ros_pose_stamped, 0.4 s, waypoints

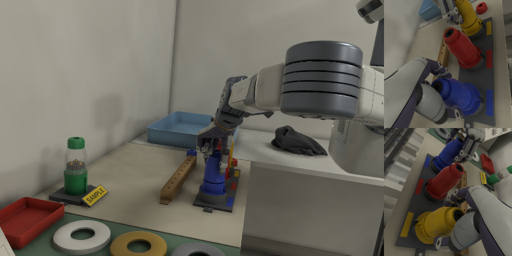R 448 -145 890, 0 0 -100, 27 96 0, 62, tips 15 8 124, 24 85 125, 7 85 126, -10 40 66, -21 39 59. L 452 95 889, 0 1 -100, -53 85 1, 62, tips 16 -8 125, 24 -85 126, 7 -85 125, -10 -40 65, -22 -40 59. Camera 374 938 1171, 17 -96 -21, -98 -20 9
right_pose: {position: {x: 0.4483, y: -0.1450, z: 0.8903}, orientation: {x: 0.136, y: 0.991, z: -0.001, w: 0.000}}
right_gripper: {position: 0.0617}
right_thumb: {thumb_x: 0.0152, thumb_y: 0.0084, thumb_z: 0.1244}
right_index: {index_x: 0.0238, index_y: 0.0852, index_z: 0.1254}
right_middle: {middle_x: 0.0067, middle_y: 0.0851, middle_z: 0.1258}
right_ring: {ring_x: -0.0099, ring_y: 0.0404, ring_z: 0.0658}
right_little: {little_x: -0.0214, little_y: 0.0392, little_z: 0.0592}
left_pose: {position: {x: 0.4519, y: 0.0946, z: 0.8894}, orientation: {x: -0.274, y: 0.962, z: 0.003, w: 0.001}}
left_gripper: {position: 0.0620}
left_thumb: {thumb_x: 0.0156, thumb_y: -0.0082, thumb_z: 0.1246}
left_index: {index_x: 0.0235, index_y: -0.0850, index_z: 0.1255}
left_middle: {middle_x: 0.0068, middle_y: -0.0854, middle_z: 0.1255}
left_ring: {ring_x: -0.0100, ring_y: -0.0402, ring_z: 0.0654}
left_little: {little_x: -0.0218, little_y: -0.0397, little_z: 0.0588}

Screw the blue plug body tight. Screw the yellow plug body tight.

right_pose: {position: {x: 0.4483, y: -0.1455, z: 0.8896}, orientation: {x: -0.203, y: 0.979, z: -0.002, w: 0.000}}
right_gripper: {position: 0.0610}
right_thumb: {thumb_x: 0.0152, thumb_y: 0.0092, thumb_z: 0.1244}
right_index: {index_x: 0.0239, index_y: 0.0856, index_z: 0.1255}
right_middle: {middle_x: 0.0068, middle_y: 0.0849, middle_z: 0.1258}
right_ring: {ring_x: -0.0100, ring_y: 0.0401, ring_z: 0.0656}
right_little: {little_x: -0.0213, little_y: 0.0395, little_z: 0.0588}
left_pose: {position: {x: 0.4516, y: 0.0938, z: 0.8901}, orientation: {x: -0.581, y: 0.814, z: 0.005, w: -0.001}}
left_thumb: {thumb_x: 0.0153, thumb_y: -0.0081, thumb_z: 0.1247}
left_index: {index_x: 0.0244, index_y: -0.0855, index_z: 0.1256}
left_middle: {middle_x: 0.0067, middle_y: -0.0860, middle_z: 0.1256}
left_little: {little_x: -0.0208, little_y: -0.0387, little_z: 0.0598}
